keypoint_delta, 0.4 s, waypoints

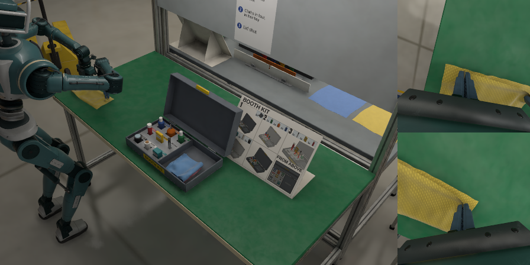R -504 1269 1796, -2 100 0, 100 2 5, 2. L -633 1271 1921, -1 100 0, 81 1 -59, 2. Base. Camera 2094, 1 65 76, 100 -1 0

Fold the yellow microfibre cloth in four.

R501500506497500499506500499 L503500507503500497495500502 B500500500
